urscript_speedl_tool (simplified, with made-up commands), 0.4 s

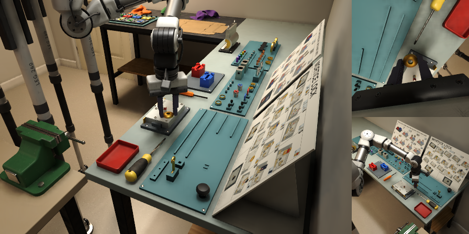R -31 442 682, 0 100 -1, -97 0 -24, 32. Camera 529, -1 56 83, 100 2 0

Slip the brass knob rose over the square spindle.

speedl(in_tool([-0.181, -0.011, 0.022, 0.00, -0.01, 0.00]), a=5)
rq_move(203)
